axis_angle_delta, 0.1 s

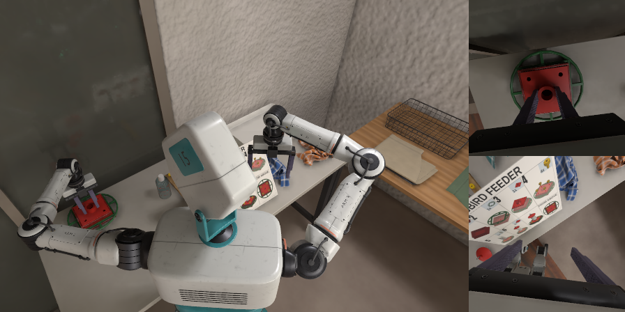R 414 -151 299, 0 0 -100, 0 -100 0, 128. L 394 606 54, 1 0 -100, 67 -74 0, 43. Base. Camera -359 -70 1120, 72 4 -69, 6 -100 0

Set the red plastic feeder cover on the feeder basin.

right position: 0.0 0.0 0.0
left position: 0.0 0.0 -0.2; rotation: -0.23 0.70 -0.68 0.1; gripper: 3.3
base: 0.0 0.0 0.0
